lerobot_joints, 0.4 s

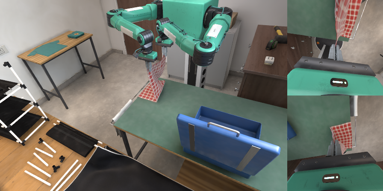R joints 97 13 -96 95 -83 85 -110, 544 39 1020, -1 0 -100, 18 -98 -1, 2. L joints 85 17 -82 130 90 -98 123, 340 2 1019, 0 0 -100, 19 -98 0, 2. Torso joints 651. Base. Camera 1196 707 1610, -50 -58 -65, -69 72 -11
{"right_j1.pos": 97.0, "right_j2.pos": 13.3, "right_j3.pos": -95.6, "right_j4.pos": 94.6, "right_j5.pos": -83.2, "right_j6.pos": 85.4, "right_j7.pos": -109.7, "right_grip.pos": 2, "left_j1.pos": 84.7, "left_j2.pos": 17.1, "left_j3.pos": -82.4, "left_j4.pos": 129.9, "left_j5.pos": 89.9, "left_j6.pos": -98.0, "left_j7.pos": 123.3, "left_grip.pos": 2, "t1.pos": 650.8, "forward.pos": 0.0, "left.pos": 0.0, "turn_left.pos": 0.0}

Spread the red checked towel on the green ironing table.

{"right_j1.pos": 96.8, "right_j2.pos": 13.2, "right_j3.pos": -96.2, "right_j4.pos": 94.6, "right_j5.pos": -83.5, "right_j6.pos": 84.8, "right_j7.pos": -109.6, "right_grip.pos": 0, "left_j1.pos": 84.1, "left_j2.pos": 17.2, "left_j3.pos": -83.0, "left_j4.pos": 130.0, "left_j5.pos": 88.9, "left_j6.pos": -97.7, "left_j7.pos": 123.2, "left_grip.pos": 0, "t1.pos": 670.0, "forward.pos": 0.0, "left.pos": 0.0, "turn_left.pos": 0.0}
